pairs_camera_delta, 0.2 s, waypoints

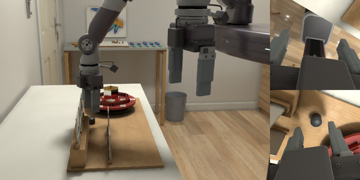R -154 59 1107, 0 96 28, -59 -22 78, 49. L 112 -14 657, -1 96 28, -41 -26 87, 94. Base. Camera 444, 1 -96 -28

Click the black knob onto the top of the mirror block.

R: position x=+0 y=+10 z=+5 grip=-9 | L: position x=+0 y=+0 z=+0 rotation rx=+0.0 ry=+0.0 rz=+0.1 | base forward=+0 left=+0 turn_left=+0.0
